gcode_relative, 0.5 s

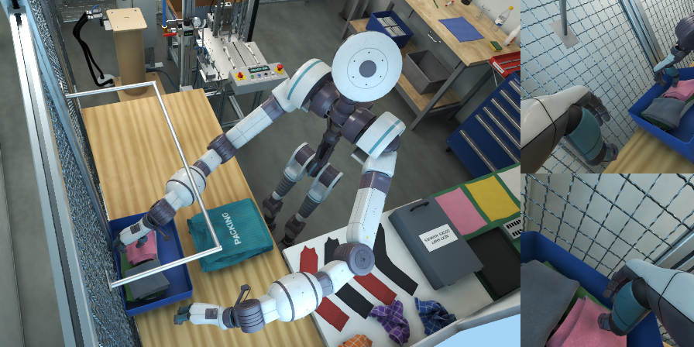R 907 -268 104, 11 -5 -99, 90 -41 12, 35, tips 21 30 153, 30 86 154, 6 86 155. L 944 145 271, 24 -25 -94, -65 68 -34, 51, tips 21 -23 153, 30 -94 154, 6 -93 154. Base. Camera 1167 328 1669, -51 -26 -82, -68 71 19

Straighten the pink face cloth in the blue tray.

T1 G91 G1 X1.1 Y0.3 Z-11.6 A0.0 B0.0 C0.0 S35.3
T2 G91 G1 X0.0 Y0.0 Z0.0 A0.0 B0.0 C0.0 S51.0
